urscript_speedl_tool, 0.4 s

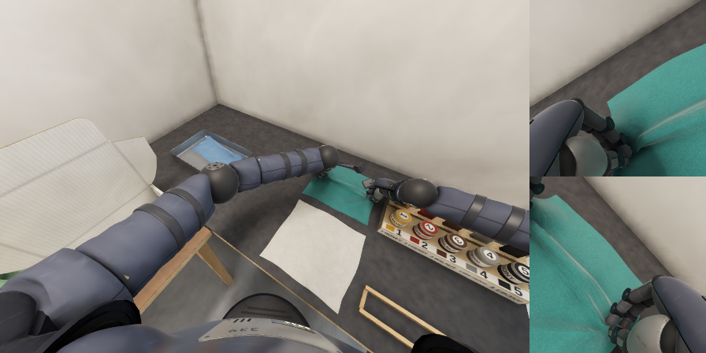R 390 549 349, 0 100 0, 32 0 95, 0, tips 16 52 121, 24 62 125, 6 63 123, -10 42 56, -22 42 51. L 230 549 465, 1 100 1, -35 1 -94, 0, tips 14 -48 124, 23 -52 124, 7 -61 125, -10 -43 56, -22 -42 51. Base. Head 5 50. Camera 1435, 0 77 64, 100 0 0

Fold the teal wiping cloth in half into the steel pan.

speedl(in_tool([0.000, 0.001, -0.028, 0.00, 0.00, 0.00]), a=5) # right
rq_move(255) # right
set_thumb([0.000, 0.000, 0.000]) # right
set_index([0.000, 0.000, 0.000]) # right
set_middle([0.000, 0.000, 0.000]) # right
set_ring([0.000, 0.000, 0.000]) # right
set_little([0.000, 0.000, 0.000]) # right
speedl(in_tool([0.000, 0.000, -0.031, 0.00, 0.00, 0.00]), a=5) # left
rq_move(255) # left
set_thumb([0.001, -0.002, -0.001]) # left
set_index([0.000, 0.000, 0.000]) # left
set_middle([0.000, 0.000, 0.000]) # left
set_ring([0.000, 0.000, 0.000]) # left
set_little([0.000, 0.000, 0.000]) # left
set_base([0.000, 0.000, 0.000])
set_head([0.00, 0.00])
